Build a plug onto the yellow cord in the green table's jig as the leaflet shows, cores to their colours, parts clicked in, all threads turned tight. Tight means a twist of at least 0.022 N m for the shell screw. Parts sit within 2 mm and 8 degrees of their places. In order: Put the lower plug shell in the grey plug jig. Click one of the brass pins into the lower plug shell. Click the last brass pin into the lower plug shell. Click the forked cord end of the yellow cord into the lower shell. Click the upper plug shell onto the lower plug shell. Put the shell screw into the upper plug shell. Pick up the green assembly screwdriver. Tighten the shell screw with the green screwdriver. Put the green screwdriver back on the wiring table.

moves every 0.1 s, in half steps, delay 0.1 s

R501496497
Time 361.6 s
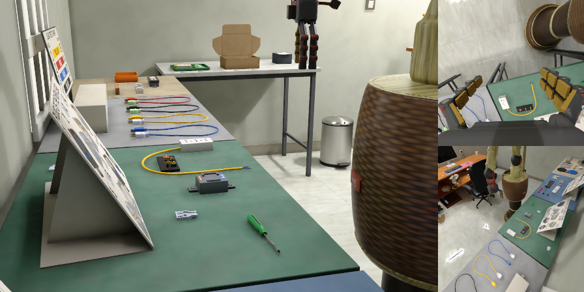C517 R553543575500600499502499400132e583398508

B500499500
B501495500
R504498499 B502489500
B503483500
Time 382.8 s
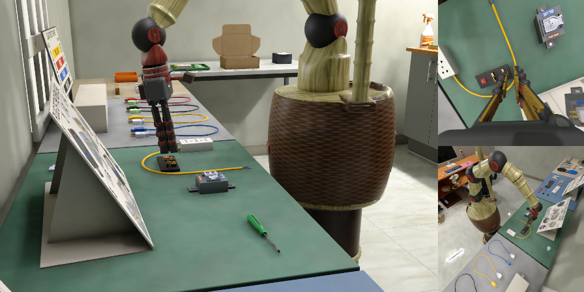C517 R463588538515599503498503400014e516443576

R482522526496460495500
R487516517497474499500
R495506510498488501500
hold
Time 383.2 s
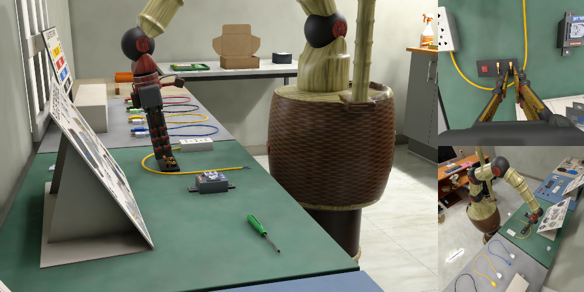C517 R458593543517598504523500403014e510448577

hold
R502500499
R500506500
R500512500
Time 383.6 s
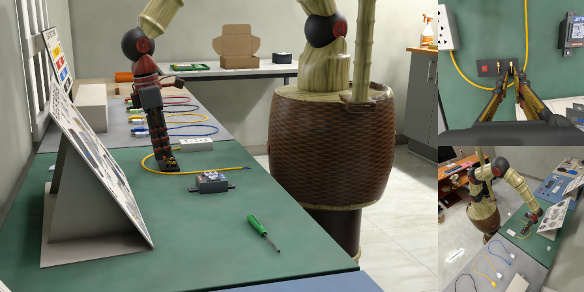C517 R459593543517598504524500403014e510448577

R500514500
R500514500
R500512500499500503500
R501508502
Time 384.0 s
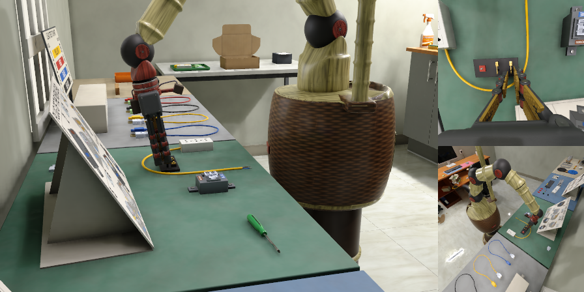C517 R458597543517598504524500403014e508451576

R503504501
hold
hold
R501496502500500500486
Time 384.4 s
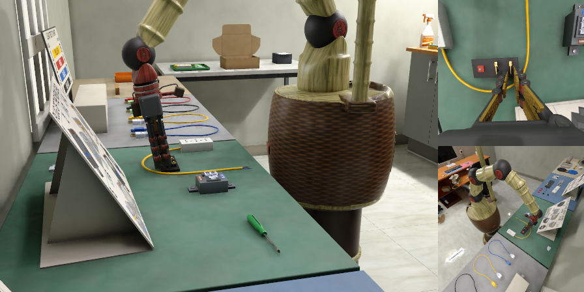C517 R458598542517599504524500403014e508451576

hold
hold
hold
hold
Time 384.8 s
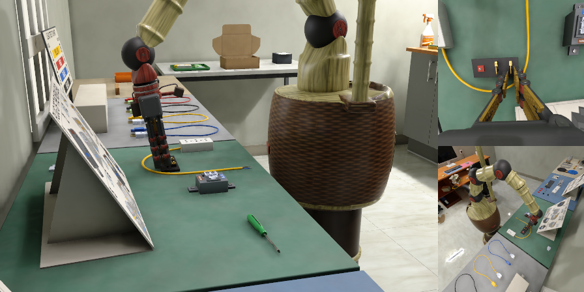C517 R458598542517599504524500403012e508451576

hold
hold
hold
hold
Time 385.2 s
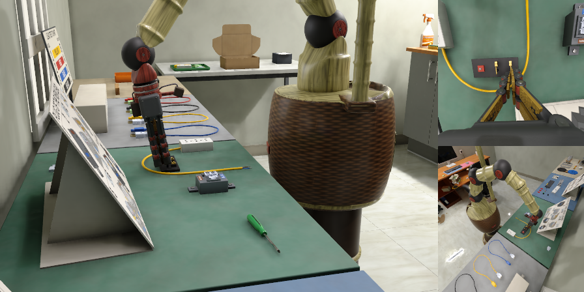C517 R458598542517599504524500403000e508451576

hold
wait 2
R503490501
R503484501500502500500
R506474500503508501500
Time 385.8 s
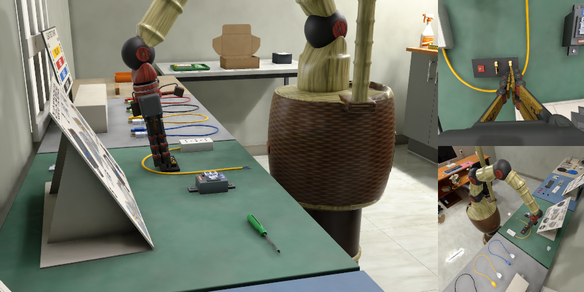C517 R458598542517599504524500403000e508451576

R513468495503518503500
R521458488506532506500
R532454482507544508500
R539458473510556509500
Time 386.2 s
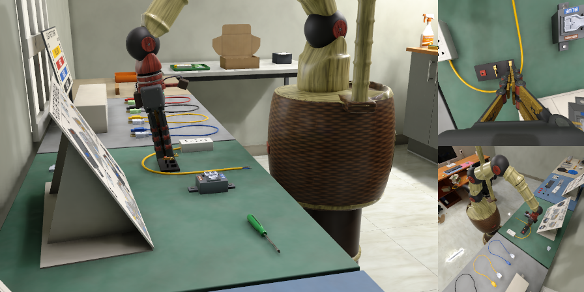C517 R461591541514599505507504400000e512447576

R548466468510566509500
R553478464510572511500
R557486463508572512500
R561494461507572513500
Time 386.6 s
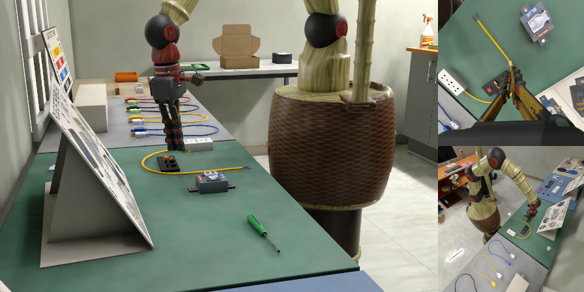C517 R471586534508599507460510409000e521441574

R560496460505572513500
R561498461505574513500
R559500462505572513500
R552506467502564512500
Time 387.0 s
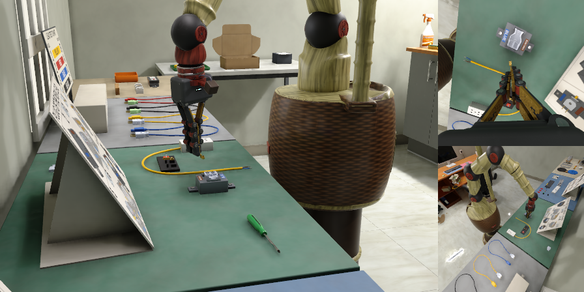C517 R483586525502600509419507441000e530438570

R543508472501554510500
R530508483501540508500
R519506489500528506500
R509502497499514503500
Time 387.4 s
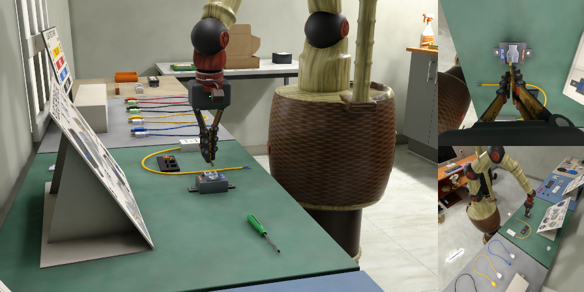C517 R490588519498599511404501472000e535438566

R504498501
hold
R503496501500500500500
R501498502
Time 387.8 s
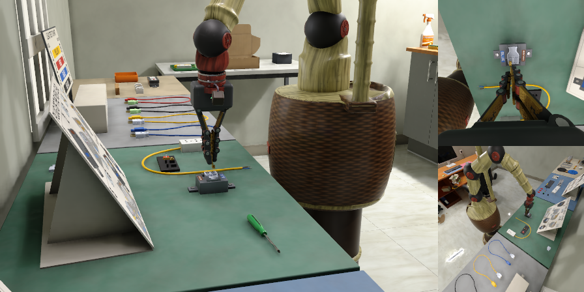C517 R491588519498599510403500476000e536439565

R500502500
R500506500
R501508502
R503508501501500502500
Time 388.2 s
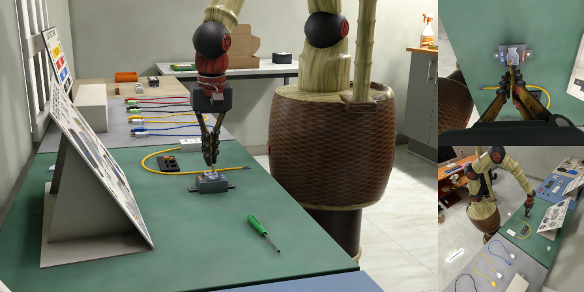C517 R491590519498599511403501476000e535439564

R503506501
R503504501
R503500501
R503500501
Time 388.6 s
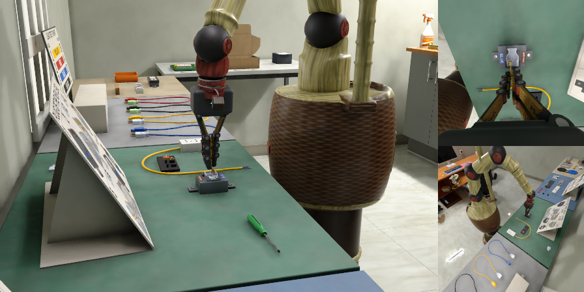C517 R491591519497599511403500476000e535440563

R503502501493500498500
R501502504489500498500
R502504506483500495500
R500504506482500496500
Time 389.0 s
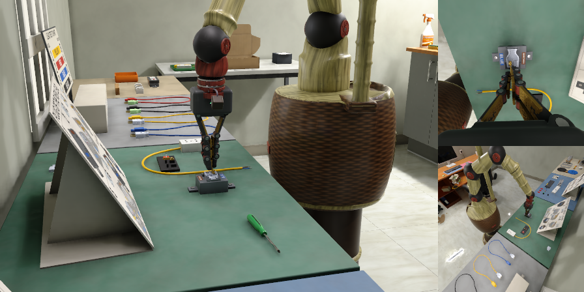C517 R491592519499600505403500476000e534440565

R502502506482500496500
R500500506483500495500
R501498504489500498500
R501498502
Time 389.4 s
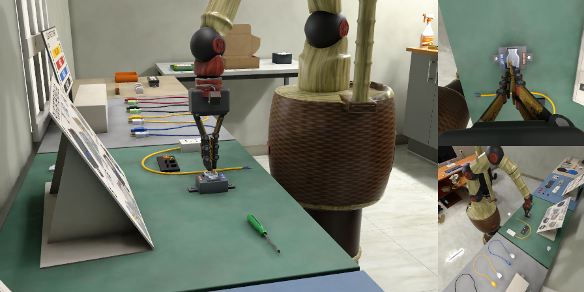C517 R490593519502600493403500476000e533439569

hold
hold
R503496501500500500510
hold
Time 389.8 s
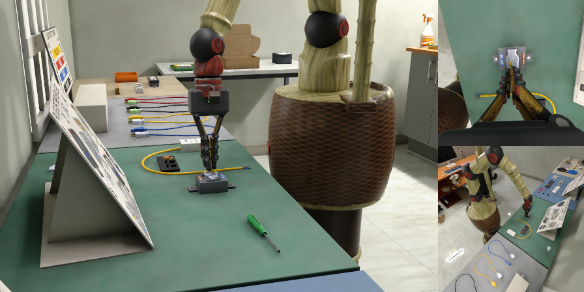C517 R491593519502600492403500476000e533439570

R501490504
R501482504500500500506
R503474501
R503472501
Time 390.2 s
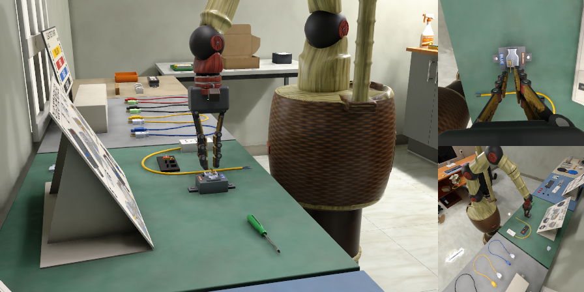C517 R490591519502600492403500476016e533438571

R503478501
R501488502
hold
R501496502
